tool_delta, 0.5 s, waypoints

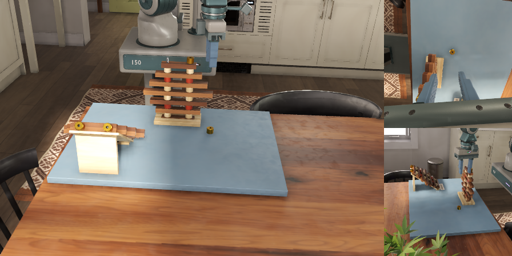R 65 397 1127, 0 100 0, 14 0 -99, 38. Camera 1402, 1 48 88, 100 -3 0

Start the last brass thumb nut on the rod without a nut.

R508523605500501406500
